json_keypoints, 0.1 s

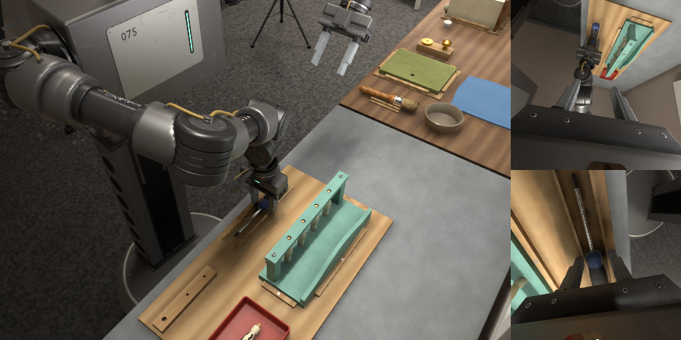R 365 68 30, 0 1 -100, -99 -12 0, 46. L 373 267 347, 9 -67 -74, 99 14 0, 56. Base. Camera 860 -433 925, -49 47 -74, 71 71 -2
{"right": {"points": [365.2, 67.6, 150.0, 397.9, 72.4, 29.9, 332.0, 64.2, 30.0]}, "left": {"points": [361.7, 347.7, 435.8, 410.0, 272.6, 347.1, 335.2, 262.2, 347.4]}, "base": [0.0, 0.0, 0.000]}

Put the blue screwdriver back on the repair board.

{"right": {"points": [364.6, 67.1, 166.8, 397.3, 71.9, 46.8, 331.3, 63.8, 46.9]}, "left": {"points": [361.7, 347.7, 435.8, 410.0, 272.5, 347.2, 335.1, 262.1, 347.5]}}
